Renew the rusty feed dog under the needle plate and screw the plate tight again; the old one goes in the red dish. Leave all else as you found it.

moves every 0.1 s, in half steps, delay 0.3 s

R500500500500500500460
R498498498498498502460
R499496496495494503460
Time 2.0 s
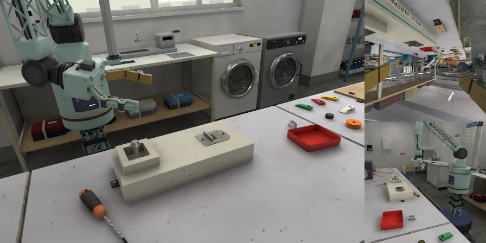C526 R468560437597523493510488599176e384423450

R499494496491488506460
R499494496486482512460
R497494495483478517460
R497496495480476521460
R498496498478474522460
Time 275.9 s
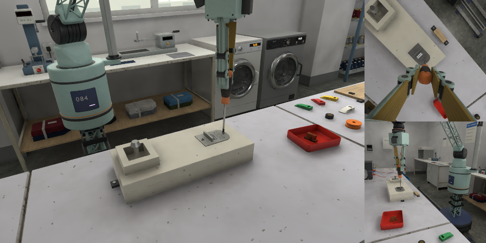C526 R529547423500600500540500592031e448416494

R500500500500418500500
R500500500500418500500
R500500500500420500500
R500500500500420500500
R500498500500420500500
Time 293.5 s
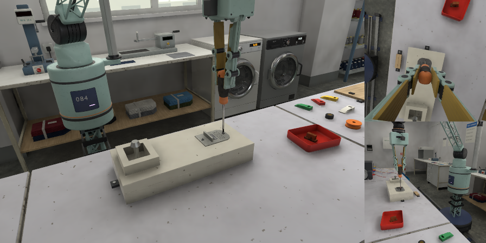C526 R529547423500600500553500415031e448416494

R500504500500438500500
R500502500500470500500
hold
hold
hold
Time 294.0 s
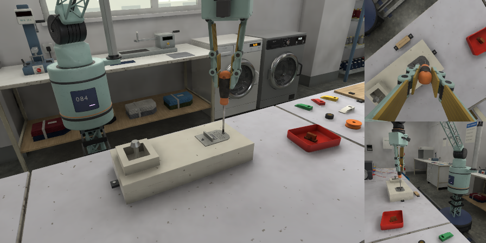C526 R529548423500600500595500470031e448416494

R500502500500534500500
R500502500500570500500
R500502500500584500500
R500502500500584500500
R500502500500584500500
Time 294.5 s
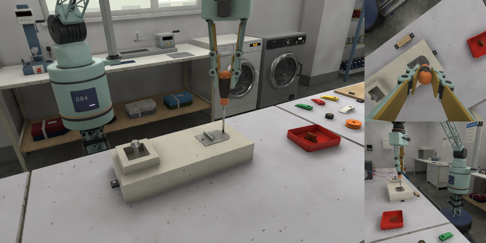C526 R529548423500600500593500464031e448416494

R500502500500586500500
R500502500500584500500
R500502500500584500500
R500502500500584500500
R500502500500584500500
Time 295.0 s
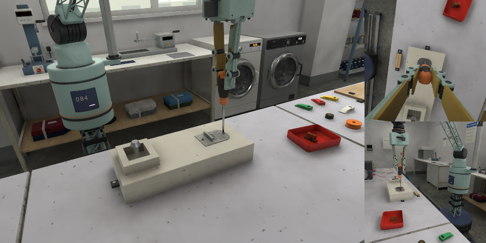C526 R529548423500600500541500409031e448416494

R500502500500582500500
R500502500500582500500
R500502500500584500500
R500502500500584500500
R500502502500584500500
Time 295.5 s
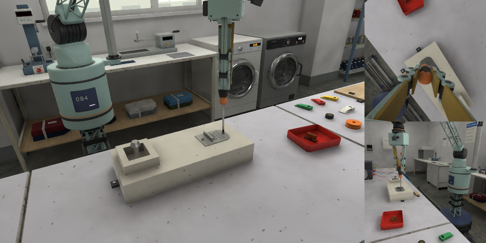C526 R529548423500600500465500406031e448416494

R500502500500584500500
R500502500500584500500
R500502500500582500500
R500502500500582500500
R500502500500584500500
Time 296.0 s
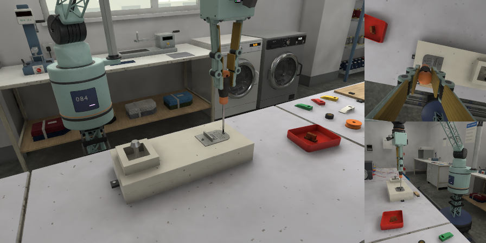C526 R529548423500600500409500459031e448416494

R500502500500584500500
R500502500500584500500
R502502500500584500500
R500502500500584500500
R500502500500582500500
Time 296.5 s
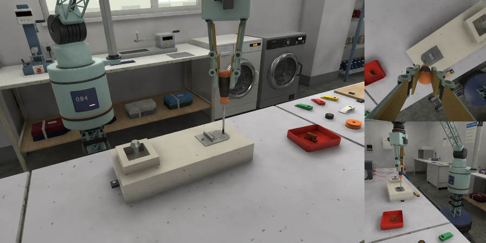C526 R529548423500600500406500535031e448416494

R500502500500582500500
R502502500500584500500
R502502500500584500500
R500502500500584500500
R500502500500584500500
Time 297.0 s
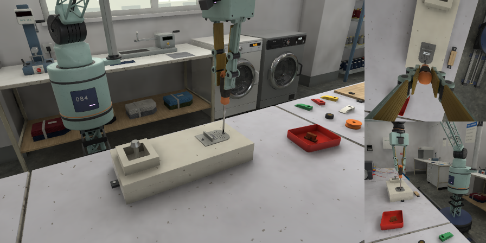C526 R529548423500600500457500590031e448416494

R500502500500582500500
R500502500500564500500
R500502500500532500500
hold
hold
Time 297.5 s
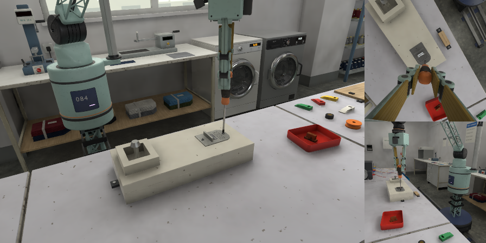C526 R529548423500600500534500594031e448416494

hold
R500498500500484500500
R500496500500466500500
R500494500500444500500
R500496500500428500500
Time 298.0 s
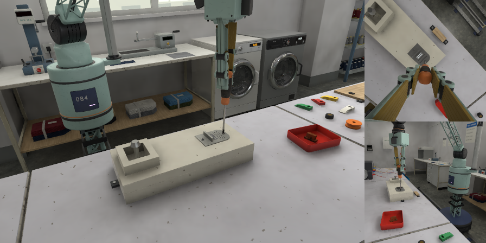C526 R529548423500600500547500588031e448416494

R500498500500420500500
R500500500500418500500
R500500500500418500500
R500500500500420500500
R500500500500420500500
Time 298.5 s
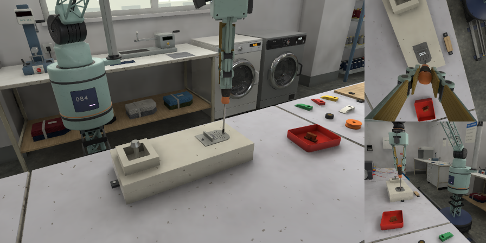C526 R529547423500600500495500600031e448416494

R500498500500418500500
R498498500500418500500
R498500500500420500500
R500500500500420500500
R500500500500420500500
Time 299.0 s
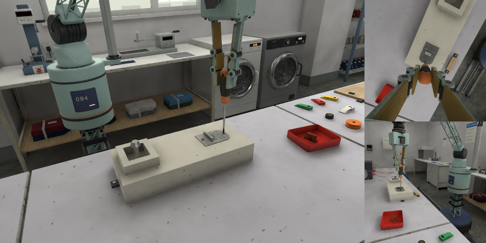C526 R529547423500600500427500569031e448416494

R500498500500420500500
R500500500500418500500
R500500500500418500500
R500500500500420500500
R498498500500420500500
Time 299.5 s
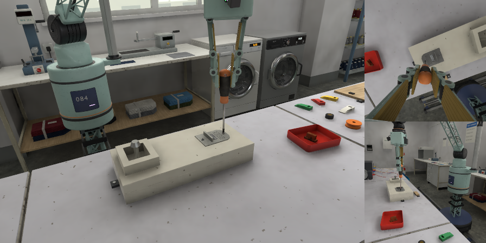C526 R529547423500600500400500500031e447415494

R500500500500418500500
R500500500500418500500
R500500498500420500500
R500500498500420500500
R500500500500418500500
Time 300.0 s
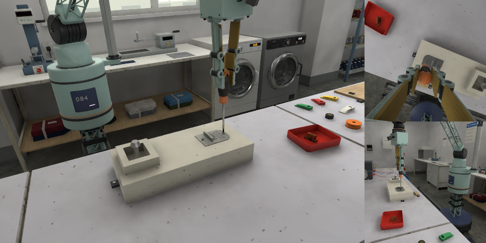C526 R529547423500600500422500437031e447415494

R500500500500418500500
R500498500500420500500
R500498500500420500500
R500500500500418500500
R502502500500418500500
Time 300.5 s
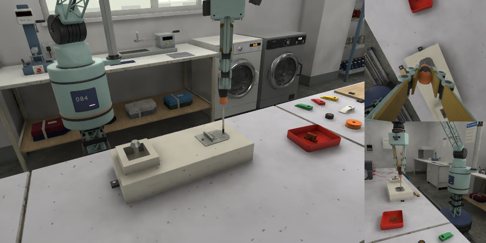C526 R529548423500600500495500400031e447416494

R502504500500420500500
R500504500500420500500
R500504500500418500500
R500504500500418500500
R500504500500438500500
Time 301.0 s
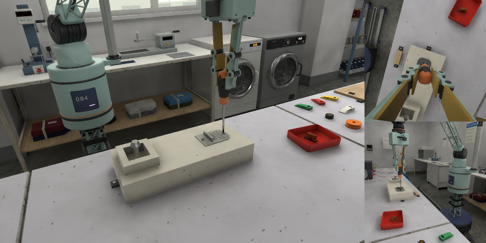C526 R529548423500600500565500424031e448416494

R500502500500470500500
hold
hold
hold
R500502500500536500500
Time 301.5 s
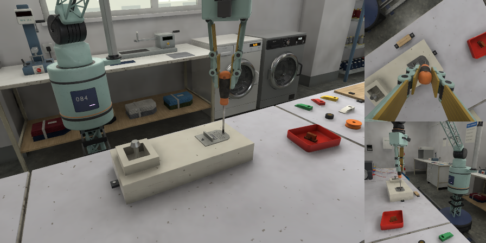C526 R529548423500600500596500473031e448416494

R500502500500570500500
R500502500500584500500
R500502500500584500500
R500502500500584500500
R500502500500584500500
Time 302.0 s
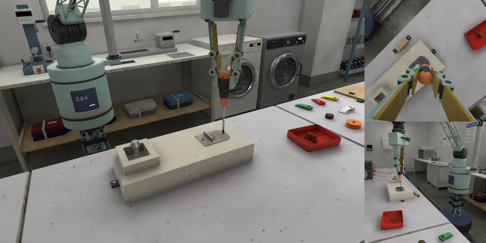C526 R529548423500600500587500450031e448416494

R500502500500584500500
R500502500500584500500
R500502500500584500500
R500502500500584500500
R500502500500584500500
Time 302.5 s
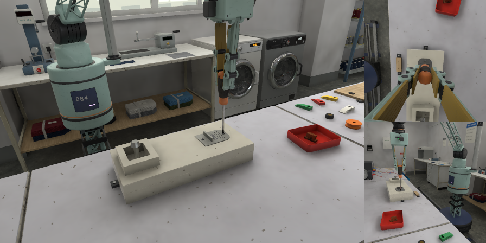C526 R529548423500600500526500404031e448416494

R500502500500584500500
R500502500500582500500
R500502500500582500500
R500502500500584500500
R500502500500584500500
